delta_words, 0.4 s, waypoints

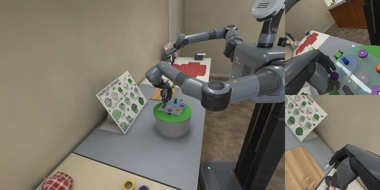R 207 406 1330, 0 100 -1, -100 0 9, 31, tips 17 23 123, 26 70 125, 6 70 125, -13 40 66. L 114 491 843, 0 100 -2, -63 -2 -77, 29, tips 17 -24 123, 26 -70 124, 6 -70 124, -13 -40 67. Base. Camera 662, -4 47 88, 100 7 0

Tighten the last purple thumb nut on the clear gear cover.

R away 1 close 1t500500500i500500500m500500500r500500500 L away 1 ccw 38 close 1t500500500i500500500m500500500r500500500 B500500500
